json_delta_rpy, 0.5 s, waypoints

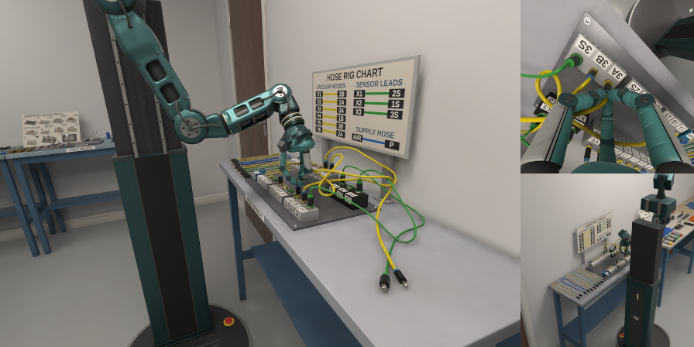R 215 397 974, 0 2 -100, -99 -16 -1, 4, tips 0 -11 151, 8 5 151, -8 5 151. Base. Camera 870 56 1230, -90 31 -30, 34 94 -6

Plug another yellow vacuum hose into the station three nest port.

{"arm": {"position": {"x": -0.7, "y": -1.9, "z": -6.0}, "rotation": {"roll": 0.2, "pitch": -0.1, "yaw": 0.1}, "grip": 0.13, "thumb": {"thumb_x": 0.0, "thumb_y": 23.2, "thumb_z": -14.8}, "index": {"index_x": -26.1, "index_y": -15.1, "index_z": -21.1}, "middle": {"middle_x": 26.5, "middle_y": -15.1, "middle_z": -21.1}}, "base": {"forward": -0.3, "left": 0.0, "turn_left": 0.0}}
